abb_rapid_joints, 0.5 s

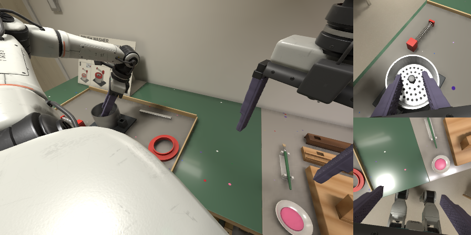R joints 118 0 -86 82 -62 97 -95, 366 72 277, 0 0 -100, 0 -100 0, 128. L joints 9 105 -32 94 -90 98 -24, 196 639 88, -52 21 -83, 36 93 0, 45. Torso joints 297. Base. Camera 123 64 492, 47 57 -67, 77 -64 0
T_ROB_R: MoveAbsJ [118.2,0.2,-86.0,82.5,-62.3,97.2,-94.9], vmax, fine, tool0;
T_ROB_R: g_MoveTo 128.0;
T_ROB_L: MoveAbsJ [9.2,105.2,-32.4,93.7,-90.0,98.2,-24.1], vmax, fine, tool0;
T_ROB_L: g_MoveTo 44.5;
Set_torso [297.2];
Set_base [0.0,0.0,0.0];

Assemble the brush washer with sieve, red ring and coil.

T_ROB_R: MoveAbsJ [118.2,0.1,-86.0,82.3,-62.4,97.2,-94.9], vmax, fine, tool0;
T_ROB_L: MoveAbsJ [6.9,116.0,-24.4,97.8,-76.8,100.0,-21.6], vmax, fine, tool0;
T_ROB_L: g_MoveTo 84.5;
Set_base [-0.2,0.0,0.0];
